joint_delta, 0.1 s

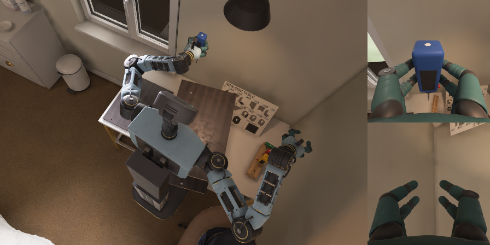R joints 86 127 -32 131 99 -75 -58, 335 -476 1543, 81 -29 -50, 34 94 0, 40, tips 18 -28 131, 19 28 131, -19 29 131, -19 -28 131. L joints 74 39 -47 127 22 -99 148, 556 152 1492, 96 7 -26, 7 -100 -1, 34, tips 18 24 130, 19 -27 131, -19 -26 131, -19 24 129. Torso joints 938. Base. Camera -257 -200 2448, 37 16 -91, 56 -82 8

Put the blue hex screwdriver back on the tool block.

R501501498499500501498501t500499500i500500500m500500500r500500500 L502498499499499498500485t500463480i501555457m501555457r501448459
